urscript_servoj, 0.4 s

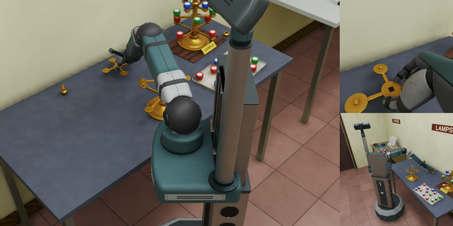R joints 71 68 70 -6 45, 344 -709 45, 51 -16 -85, -26 -96 3, 20, tips 15 22 124, 15 71 125, 6 44 63. Torso joints 630. Base. Camera 97 1001 1240, 0 -75 -66, -100 0 0
servoj([1.2351, 1.1858, 1.2144, -0.1102, 0.7857])
rq_move(202)
set_thumb([0.015, 0.022, 0.124])
set_index([0.015, 0.071, 0.125])
set_middle([0.006, 0.044, 0.063])
set_torso([0.630])
set_base([0.000, 0.000, 0.0000])

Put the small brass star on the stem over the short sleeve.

servoj([1.2726, 0.9258, 1.5332, -0.1632, 0.7898])
rq_move(243)
set_thumb([0.019, 0.058, 0.111])
set_index([0.020, 0.037, 0.112])
set_middle([0.006, 0.045, 0.062])
set_base([0.000, 0.000, -0.0003])
